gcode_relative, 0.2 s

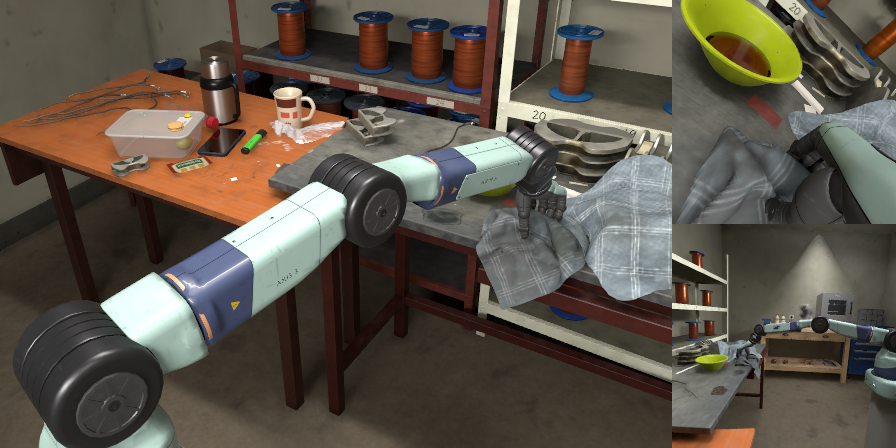R 854 -197 766, 1 0 -100, 100 0 1, 20, tips 14 26 125, 21 62 126, 4 61 126, -12 62 122, -28 63 109. Camera -257 -509 1471, 70 48 -53, 55 -84 -4

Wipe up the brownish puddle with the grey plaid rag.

G91 G1 X0.0 Y0.0 Z0.0 A0.0 B0.0 C0.0 S2.7
M100 (thumb) 1.8 14.1 -5.7
M100 (index) -1.0 -11.7 -3.7
M100 (middle) 0.0 -7.0 -2.0
M100 (ring) 0.0 -6.1 -0.1
M100 (little) 0.0 -6.4 0.8
